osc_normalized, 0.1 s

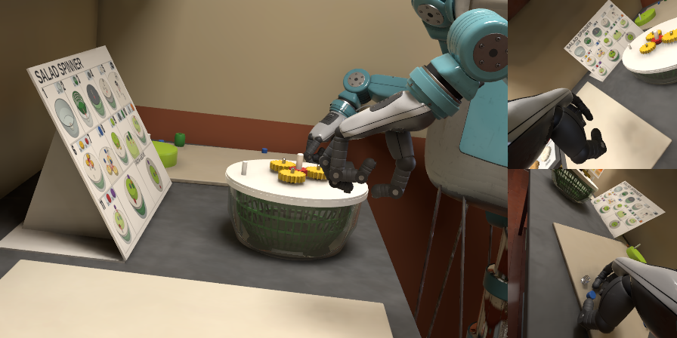R -2 -522 7, 0 0 -100, 100 -8 0, 13, tips 18 27 106, 17 67 107, 6 43 74. L 571 47 175, 0 0 -100, -57 82 0, 10, tips 18 -29 107, 18 -65 108, 7 -44 74. Base. Camera 1218 541 402, -67 -70 -25, -74 66 11

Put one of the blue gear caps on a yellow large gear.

[0.000, 0.000, 0.000, 0.000, 0.000, 0.000, 0.81, 0.000, 0.016, 0.000, 0.000, -0.016, 0.000, 0.000, 0.000, 0.000, 0.000, 0.000, 0.000, 0.000, 0.000, 0.000, 0.80, 0.000, 0.000, 0.000, 0.000, 0.000, 0.000, 0.000, 0.000, 0.000, 0.000, 0.000, 0.000]
